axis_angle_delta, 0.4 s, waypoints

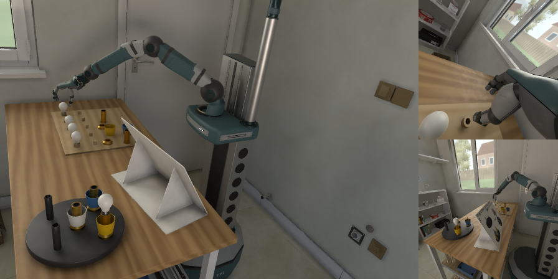R 660 -472 138, 15 -12 -98, 76 -62 20, 58, tips 15 10 124, 21 84 125, 4 83 125. Base. Camera 869 1206 796, -51 -74 -44, -85 50 14

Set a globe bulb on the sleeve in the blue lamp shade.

position: -1.3 -11.4 -1.7; rotation: -0.03 -0.04 -1.00 6.7; gripper: 5.7; thumb: 0.0 -0.1 0.0; index: 0.0 0.0 0.0; middle: 0.0 0.1 0.1
base: 0.0 0.0 0.0
